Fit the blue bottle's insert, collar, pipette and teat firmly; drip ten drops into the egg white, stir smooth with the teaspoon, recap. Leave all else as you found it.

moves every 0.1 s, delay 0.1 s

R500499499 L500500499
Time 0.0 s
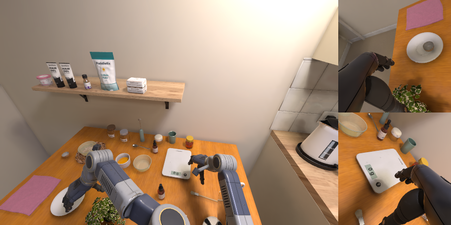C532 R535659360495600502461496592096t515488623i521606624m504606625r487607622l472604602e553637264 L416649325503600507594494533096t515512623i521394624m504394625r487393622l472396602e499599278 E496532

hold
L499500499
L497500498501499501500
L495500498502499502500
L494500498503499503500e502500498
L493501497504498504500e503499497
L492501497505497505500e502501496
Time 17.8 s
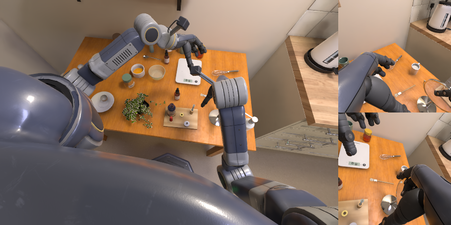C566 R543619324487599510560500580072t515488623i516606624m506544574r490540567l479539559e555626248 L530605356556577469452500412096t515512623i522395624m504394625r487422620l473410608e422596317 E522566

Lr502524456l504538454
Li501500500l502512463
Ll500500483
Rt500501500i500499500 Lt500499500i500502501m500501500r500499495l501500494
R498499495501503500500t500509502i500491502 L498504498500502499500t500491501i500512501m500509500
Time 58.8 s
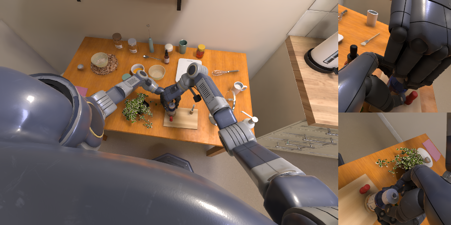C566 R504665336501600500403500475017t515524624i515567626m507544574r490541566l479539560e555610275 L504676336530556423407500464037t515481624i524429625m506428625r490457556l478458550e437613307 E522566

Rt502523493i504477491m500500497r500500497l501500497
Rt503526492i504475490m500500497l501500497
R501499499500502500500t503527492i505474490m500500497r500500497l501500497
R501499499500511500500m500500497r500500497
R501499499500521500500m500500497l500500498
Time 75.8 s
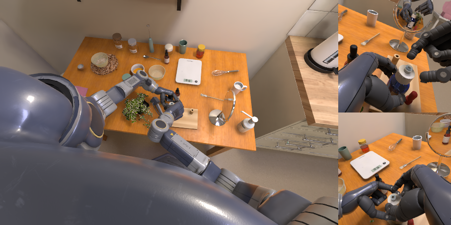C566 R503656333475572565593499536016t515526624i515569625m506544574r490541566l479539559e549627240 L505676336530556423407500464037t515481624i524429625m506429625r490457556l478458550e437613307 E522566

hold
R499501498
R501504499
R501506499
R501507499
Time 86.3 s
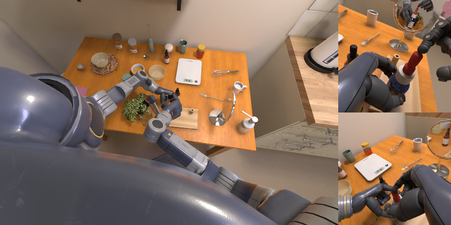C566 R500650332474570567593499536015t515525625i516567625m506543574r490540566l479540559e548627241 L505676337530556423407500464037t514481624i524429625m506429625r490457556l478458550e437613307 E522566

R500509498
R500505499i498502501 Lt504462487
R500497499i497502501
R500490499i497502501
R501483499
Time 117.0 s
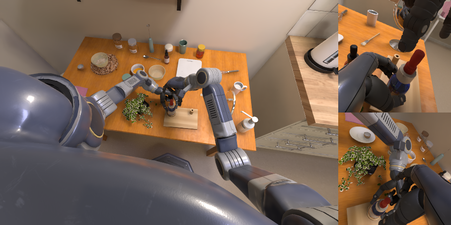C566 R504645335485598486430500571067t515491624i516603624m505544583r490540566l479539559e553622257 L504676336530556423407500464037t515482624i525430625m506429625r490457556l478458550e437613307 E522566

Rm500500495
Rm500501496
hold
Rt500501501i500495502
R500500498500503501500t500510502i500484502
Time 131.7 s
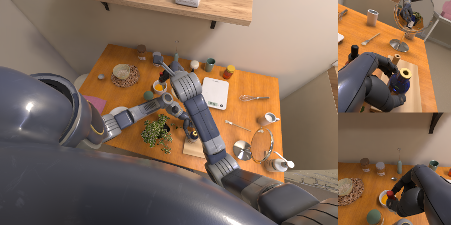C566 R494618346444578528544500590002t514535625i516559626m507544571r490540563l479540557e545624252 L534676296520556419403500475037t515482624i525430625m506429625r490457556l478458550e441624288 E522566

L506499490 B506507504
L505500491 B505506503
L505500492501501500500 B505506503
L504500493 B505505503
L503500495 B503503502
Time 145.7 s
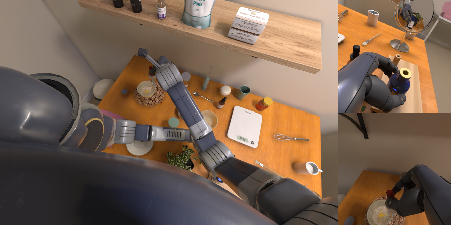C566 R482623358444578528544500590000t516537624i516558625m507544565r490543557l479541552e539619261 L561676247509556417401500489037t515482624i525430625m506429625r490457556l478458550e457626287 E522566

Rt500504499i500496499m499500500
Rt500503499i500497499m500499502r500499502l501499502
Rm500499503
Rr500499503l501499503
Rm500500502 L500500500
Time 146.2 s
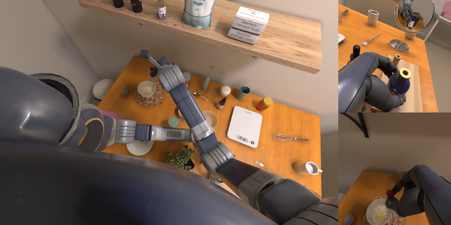C566 R483624358443578527543500590000t515536624i516559625m507544565r490542558l479541553e540619260 L561676247509556417401500489037t515482624i525430625m506429625r490457556l478458550e457626287 E522566

L500500501 B499500499
L500500503 B498500498
L500500504 B496499497
L500500506500499500500 B495499497
L501500507 B494499496
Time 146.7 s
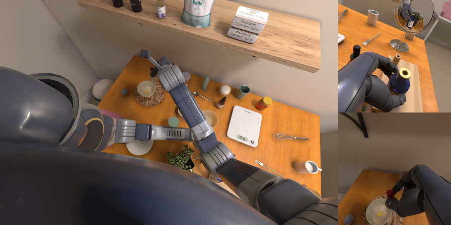C566 R483624358443578527543500590000t515536624i516559625m507544567r490542560l479541554e540619260 L561676249509556417401500489037t515482624i525430625m506429625r490457556l478458550e457626286 E522566

L501500508500499500500 B493499495
L501500510500499500500 B492499494
L501500512500498500500 B491499494
L500500513501498500500 B490498493
L500500514 B489498492
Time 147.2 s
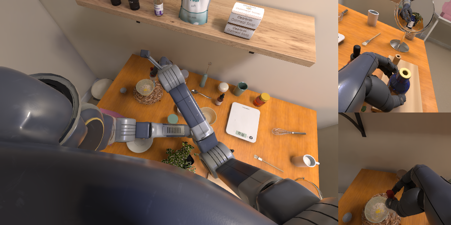C566 R483624358443578527543500590000t515536624i516559625m507544567r490542560l479541554e540619260 L562676254511555417401500487037t515482624i525430625m506429625r490457556l478458550e457626288 E522566

L501500515500499500500 B488498491
L501500516500498500500 B488498491
L501500517500498500500 B487498491
L501500518500498500500 B486498490
L500500519501498500500 B485498489
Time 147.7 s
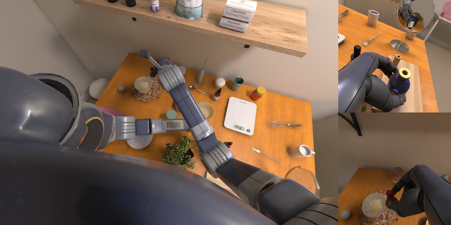C566 R483624358443578527543500590000t515536624i516559625m507544567r490542560l479541554e540619260 L562676263514555418401500483037t516482624i525430625m506429625r490457556l478458550e457625290 E522566

L500500519501497500500e500497509 B485498489
L500500520 B485498489
L499500521500498500500 B484497489
L499500521500497500500 B484497488
L500500521 B484498488
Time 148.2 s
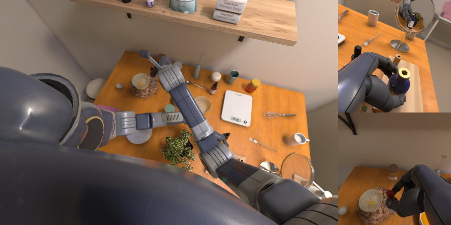C566 R483624358443578527543500590000t515536624i516559625m507544567r490542560l479541554e540619260 L562676274517555419402500479037t516482624i525430625m506429625r490457556l478458550e457623294 E522566

L500500521501498500500 B484498488
L499500521500497500500 B483497488
L498500522500497500500 B484497488
L499500521 B484498488
L499500520501498500500 B484498488
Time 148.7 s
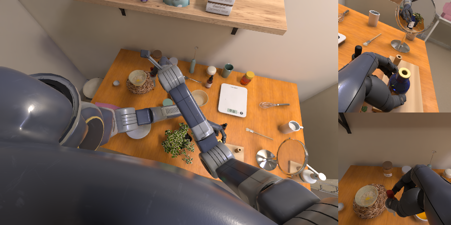C566 R483624358443578527543500590000t515536624i516559625m507544567r490542560l479541554e540619260 L562676288522555420403500474037t516482624i525430625m506429625r490457556l478458550e459622297 E522566

L498500520500497500500 B484498489
L497500520500498500500 B485498489
L498500519501498500500 B485498489
L498500518501498500500 B486497490
Ri501495499m500500501 L498500517500498500500e502495510 B486497490
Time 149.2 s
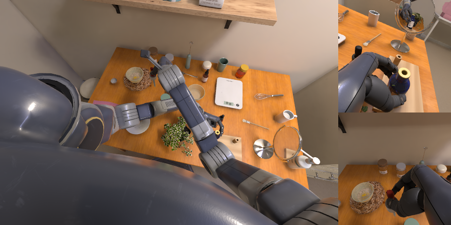C566 R483624358443578527543500590000t515536624i516559625m507544567r490542560l479541554e540619260 L561676298525556421405500470037t516482624i525430625m506429625r490457556l478458550e459621300 E522566

L498500516500498501500 B487498491
L498500516 B488499491
L498500515500498500500 B489498492
L498500514 B489498492
L498500511501499500500 B490499493
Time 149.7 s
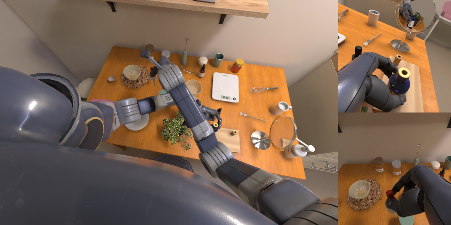C566 R483624358443578527543500590000t515536624i516559626m507544568r490542560l479541554e540619260 L560676307527555421406499467037t516482624i525430625m506430625r490457556l478458550e461618304 E522566

L498500510501499500500 B491499494
L498500509500499500500 B493499495
L499500508500499500500 B494499495
L499500507 B495499496
L499500505 B496499497
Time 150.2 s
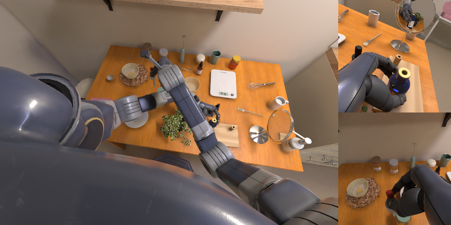C566 R483624358443578527543500590000t515536624i516559626m507544568r490542560l479541554e540619261 L559676313529555422406500465037t516482624i525430625m506430625r490457556l478458550e462617306 E522566

L499500503501499500500 B497499498
B498500498
L500500500
hold
hold
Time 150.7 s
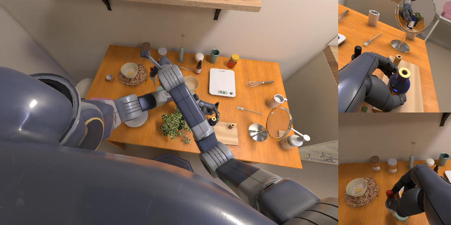C566 R483624358443578527543500590000t515536624i516559626m507544568r490542560l479541554e540619261 L559676315530556423407500464037t516482624i525430625m506430625r490457556l478458550e462617307 E522566

L500500500500500500500
hold
hold
R505494495 L500500498
R510487490500499500500 L500500496
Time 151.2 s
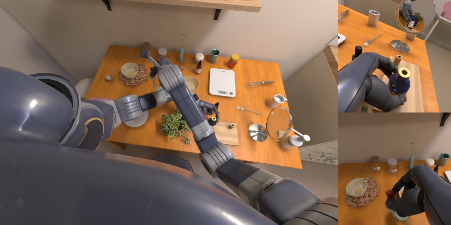C566 R483624358443578527543500590000t515536624i516559626m507544568r490542560l479541554e540619260 L559676315530556422407500464037t516482624i525430625m506430625r490457556l478458550e462617307 E522566

R516478484500498500500 L501500495
R521471479500497500500 L501500495
R525465475500497500500i501495498 L501499494
R528462472500497500500t501505499i501493498m500500499 L500499495
R530461471499496500500t501506499m500500498r500500499l500500499 L500499497
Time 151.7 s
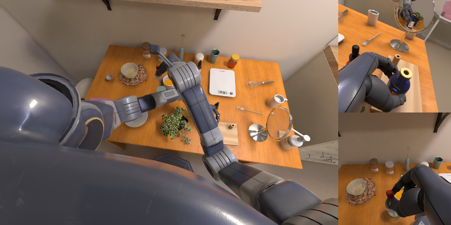C566 R492611349442578526540500592000t515536624i516558626m507544568r490542560l479541554e543621258 L559676313530556423407500464037t515482624i525430625m506429625r490457556l478458550e461617305 E522566

R530461471499496500500t501508498i501492497m500500497r500501498
R532463471500496500500t501509498i501492497l500501498
R535467470500495500500t501509497i501491497m500501498r500501498
R540476469500495499500m500501498r499501498l500501498
R544486469499495499500t501509497
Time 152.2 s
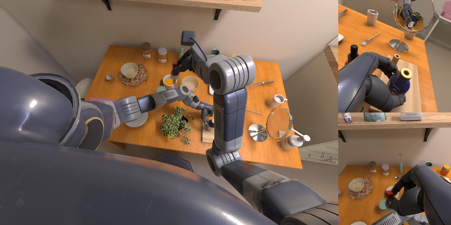C566 R510590333440577522533500594000t516537624i516557625m507544565r490543558l478541552e546620261 L559676313530556423407500464037t515482624i525430625m506429625r490457556l478458550e461618305 E522566

R546501472499494500500
R546516476499494500500
R543528481500495500500t501507498i501493497
R540536485500495500500t501508498i501492497m500500499
R537540488500496500500t501509497i502491497
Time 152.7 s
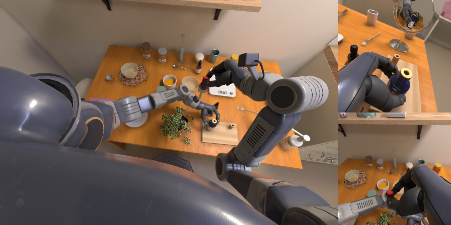C566 R534594319439578515524500597000t516537624i516557625m507545563r489543556l478542551e554624251 L559676313530556423407500464037t515482624i525430625m506429625r490457556l478458550e461618305 E522566

R534542490500497500500
R533543490499497500500
R533543491500497499500
R528540492500497499500
R521535493500497500500
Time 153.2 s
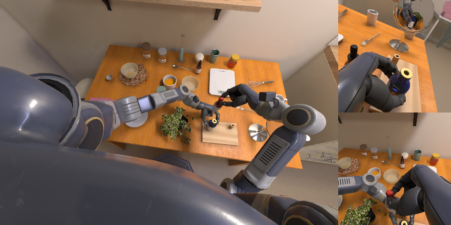C566 R554618314438578511517500598000t516537624i517557625m507545563r489543556l478542551e553629231 L559676313530556423407500464037t515482624i525430625m506429625r490457556l478458550e461618305 E522566

R512527496
R504519498500500499500
R500510499t501507498i500492497
R499502499t501504499i500495498m500500501
Rt500503499i500497499m500499503r500499502l501499502
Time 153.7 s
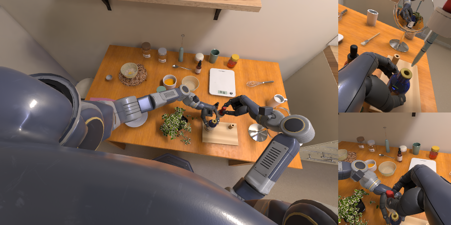C566 R560631312438578509515500599000t516537624i516557625m507545563r489543556l478542551e552629225 L559676313530556423407500464037t515482624i525430625m506429625r490457556l478458550e461618305 E522566

hold
Rm499499503r500499503l501499502
Rt501504499l500499502
R499499499
hold
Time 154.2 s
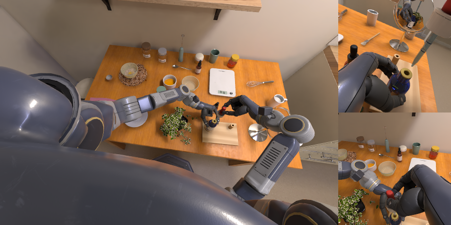C566 R560631312438578509515500599000t515536624i516559625m506544566r490542559l479540554e552629225 L559676313530556423407500464037t515482624i525430625m506429625r490457556l478458550e461618305 E522566

hold
R500503499501500502500
R501507500502500504500
R501509499
R500510499501500501500
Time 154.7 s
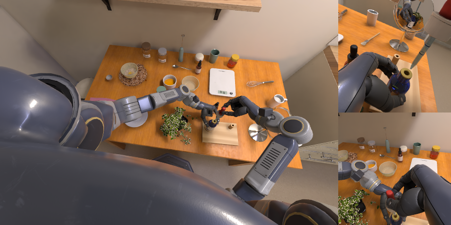C566 R560632312436576510515499599000t516536624i516559625m506544566r490542560l478540554e551629224 L559676313530556423407500464037t515482624i525430625m506429625r490457556l478458550e461618305 E522566

R500512499
R500516499
R499523499
R499529499
R500530499
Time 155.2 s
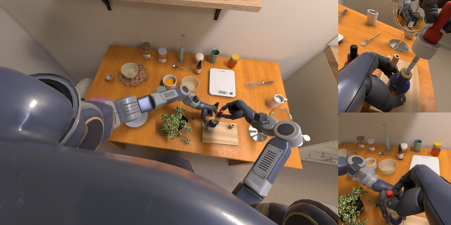C566 R560641312435575511515499599000t516536624i516559625m506544566r490542560l478540554e550629220 L559676313530556423407500464037t515482624i525430625m506429625r490457556l478458550e461618305 E522566

R500528499i501495499m500500501
R500522499t501506498i501494498
R499515498l501501499
R499507499m500500499r500500499
hold
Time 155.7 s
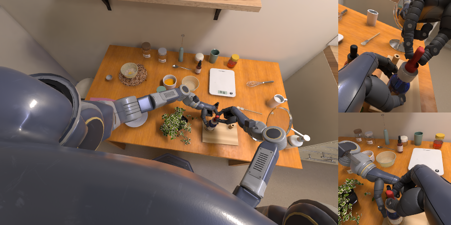C566 R560655312435575511515499599000t516537624i516558625m506544567r490542560l478540554e549628217 L559676313530556423407500464037t515482624i525430625m506429625r490457556l478458550e461618305 E522566

R500499499
hold
hold
hold
Rt500503499i500497499 Lt503469491i498515496m500514495l500500501
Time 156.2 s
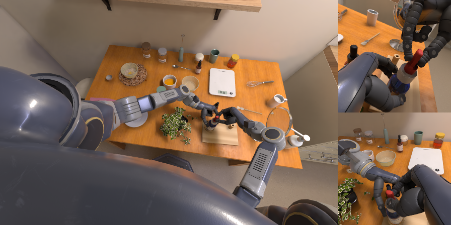C566 R560656312435575511515499599000t516537624i516558625m506544566r490542559l479541553e549628217 L559676313530556423407500464037t515482624i525430625m506429625r490457556l478458550e461618305 E522566

Rt500500501i500499500 Lt501486498i499501500m500501499r500502504
Rt500499500i500501500 Lt500506500i500486500m500487500r501504506l501502505
Rt500498500i500502500 Lt500514500i500482500m500482500r500502505l501503508
Rt501497499i500503499 Lt500517500i499482499m500482500r500500503
Rt500492499i499508499m500500502r500500502l500499501 L500500499t500512500i499491500m500491500r500500502
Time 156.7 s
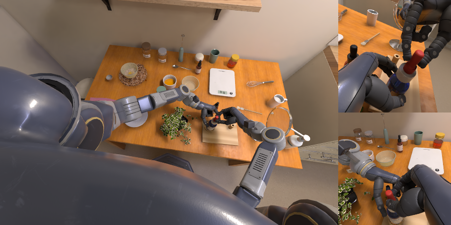C566 R560656312435575511515499599003t515534625i516560625m506544566r490542559l479541553e549628217 L559676313530556423407500464053t515486624i524419626m506419625r490460561l479460555e461618305 E522566

Rt500489500i500511500r500500503l500499504 Lt500504500i499498500m500498500r500500502
Rt499492500i499508501m500500502r500501503l500499504 Lt500499500i500501500r500500502
Rm500500502r500500502l501499504 Lm500501500r500500502
Rm500500502r500500502 Lr500500502
R499495500m500500502 L498496501
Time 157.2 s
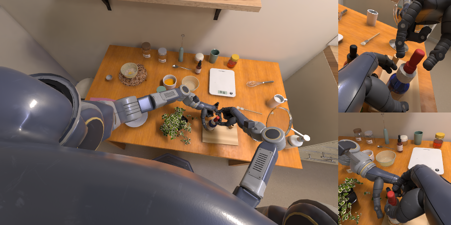C566 R560656312435575511515499599019t515523624i515571626m506544569r490542563l479539558e549628217 L559676313530556423407500464071t515496624i524411625m506410625r490460565l478461559e461618305 E522566

R499488500m500500502r500500502l500500501 L497489505
R499478499m500500502 L496481510501500499500
R500470499m500500502r500499501 L494473513
R500469499m500500502r500499501 L490467516500498500500
R499475499m500500502 L485463520500496501500e478494507
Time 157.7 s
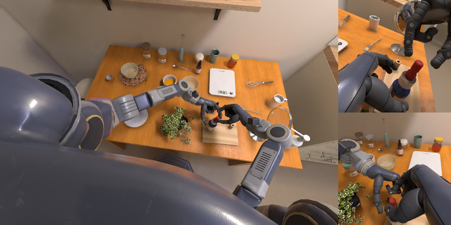C566 R560647312435575511515498599019t515523624i515571626m506543571r490542565l478539559e550628218 L558668317531556423407501464070t515496624i524411625m506410625r490460566l479461559e457617307 E522566

R499484499m500500502r500499501 L474465523500492501500e469498500
L460474526501485502500e460506482
R499498499 L450483526501480503500e459512465
L445488525501477503500e466513455
L444492524501476503500e476512450
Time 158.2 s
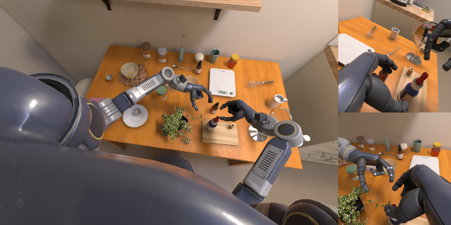C566 R560639312435575511515499599019t515523624i515571626m506543574r490540566l479539559e550629220 L538652333548559435421498439070t515496624i524411625m506410625r490460566l479461559e435620293 E522566

L445493524501476503500e488511450
L446494524501476503500e498510453
L446494524502476503500e506509458
L445494524502476504500e512507464
L445494523501476504500e516505471
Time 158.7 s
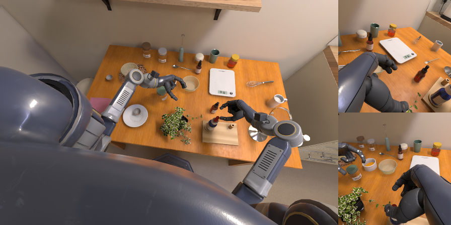C566 R560639312435575511515499599019t515523624i515571626m506543574r490540566l479539559e551629221 L511649347568563463454498411070t515496624i524411625m506410625r490460566l479461559e434625272 E522566

L447493523501476503500e535508478
L449493523502476503500e552509488
L451495522501477504500e543505496
L453496520500478504500e521501501
L460496517501481503500
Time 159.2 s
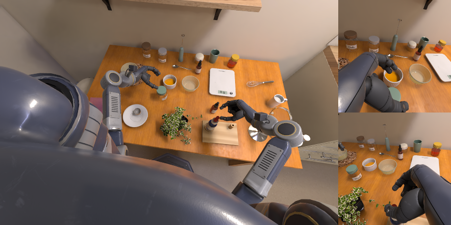C566 R560639312435575511515499599019t515523624i515571626m506543574r490540566l479539559e551629221 L482645362573568499499499400070t515496624i524411625m506410625r490460566l479461559e453629262 E522566

L470497512501486502500
L481498507501492501500
L492499503500496501500
hold
hold
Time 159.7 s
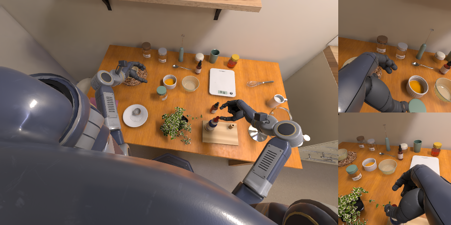C566 R560639312435575511515499599019t515523624i515571626m506543574r490540566l479539559e551629221 L468643369569570516522500403070t515496624i524411625m506410625r490460566l479461559e455629262 E522566

hold
hold
hold
B506499500
B517498500
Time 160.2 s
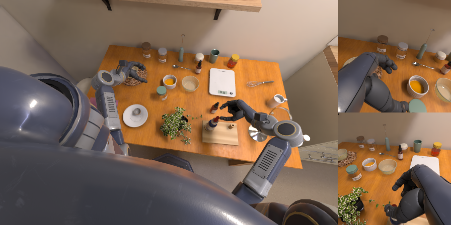C566 R560639312435575511515499599019t515523624i515571626m506543574r490540566l479539559e551629221 L468643369569571516523500403070t515496624i524411625m506410625r490460566l479461559e455629262 E522566

B530497500
B541495500
B548494500
B551494500
B551494499
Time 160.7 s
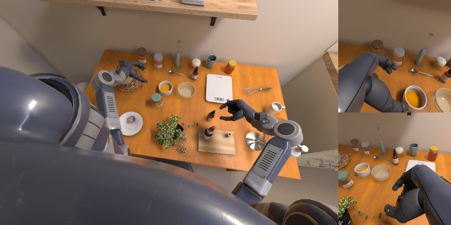C566 R561639313435575511515499599019t515523624i515571626m506543574r490540566l479539559e551629221 L468644369569570516523500403070t515496624i524411625m506410625r490460566l479461559e455629263 E522566

B547494499
B539495500
B529497500
B517499500
hold
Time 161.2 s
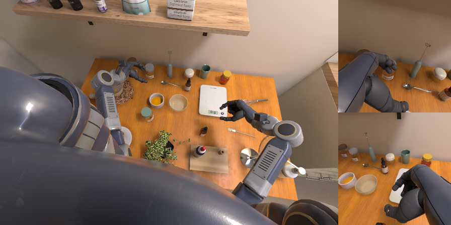C566 R560639311435575511515499599019t515523624i515571626m506543574r490540566l479539559e550628220 L467644368569571516522500403070t515496624i524411625m506410625r490460566l479461559e454629261 E522566

hold
hold
hold
hold
hold
